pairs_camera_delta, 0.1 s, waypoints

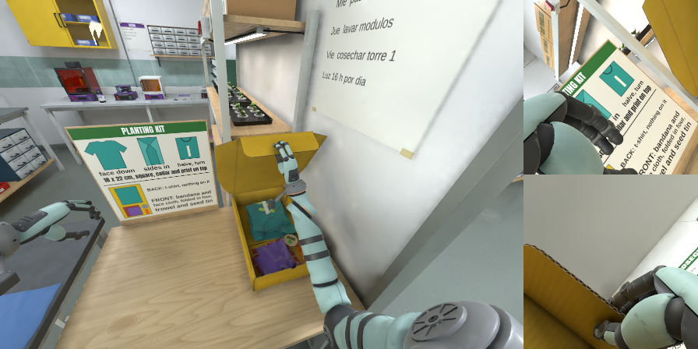R 43 -78 548, -44 -75 49, 13 -60 -79, 0, tips 14 40 103, 18 52 104, 3 52 104. L -390 113 405, 7 45 89, -19 88 -43, 25, tips 13 -21 104, 18 -58 105, 4 -58 105. Base. Head -27 30. Camera 1448, 3 -83 -55

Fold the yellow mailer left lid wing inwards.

R: position x=+0 y=-1 z=+0 rotation rx=+0.4 ry=+0.1 rz=+0.4 thumb thumb_x=+1 thumb_y=+8 thumb_z=-3 index index_x=+0 index_y=-3 index_z=-1 middle middle_x=+1 middle_y=-9 middle_z=-3 | L: position x=-1 y=+24 z=+16 rotation rx=-0.3 ry=+0.0 rz=-0.2 grip=+1 thumb thumb_x=+0 thumb_y=+0 thumb_z=+0 index index_x=+0 index_y=+0 index_z=+0 middle middle_x=+0 middle_y=+0 middle_z=+0 | base forward=+0 left=+0 turn_left=+0.1 | head pan=+0.6 tilt=+0.4
